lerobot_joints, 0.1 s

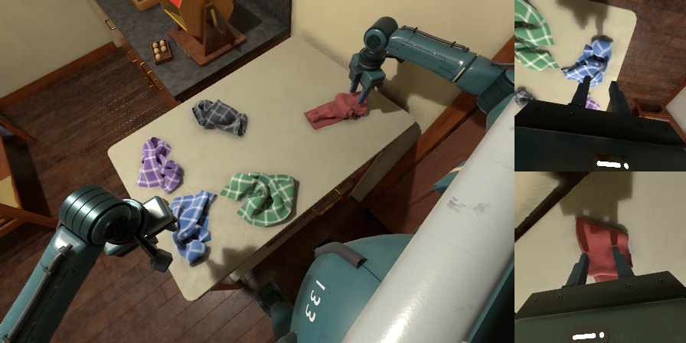R joints 64 67 -65 83 80 -90 -59, 474 -456 879, 0 0 -100, -96 29 0, 42. L joints 85 60 -68 125 93 -104 65, 377 232 1014, 10 0 -99, 0 100 0, 35. Torso joints 367. Base. Camera 153 85 1505, 41 -17 -90, -56 -83 -9
{"right_j1.pos": 64.3, "right_j2.pos": 67.0, "right_j3.pos": -64.8, "right_j4.pos": 83.0, "right_j5.pos": 80.0, "right_j6.pos": -90.1, "right_j7.pos": -59.4, "right_grip.pos": 39, "left_j1.pos": 85.2, "left_j2.pos": 59.7, "left_j3.pos": -67.8, "left_j4.pos": 125.4, "left_j5.pos": 93.1, "left_j6.pos": -103.7, "left_j7.pos": 65.1, "left_grip.pos": 31, "t1.pos": 366.8, "forward.pos": 0.0, "left.pos": 0.0, "turn_left.pos": 0.0}

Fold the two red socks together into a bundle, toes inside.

{"right_j1.pos": 65.4, "right_j2.pos": 66.4, "right_j3.pos": -64.0, "right_j4.pos": 84.4, "right_j5.pos": 79.9, "right_j6.pos": -92.3, "right_j7.pos": -51.2, "right_grip.pos": 39, "left_j1.pos": 85.2, "left_j2.pos": 59.7, "left_j3.pos": -67.8, "left_j4.pos": 125.4, "left_j5.pos": 93.1, "left_j6.pos": -103.7, "left_j7.pos": 65.1, "left_grip.pos": 31, "t1.pos": 366.8, "forward.pos": 0.0, "left.pos": -0.1, "turn_left.pos": 0.0}
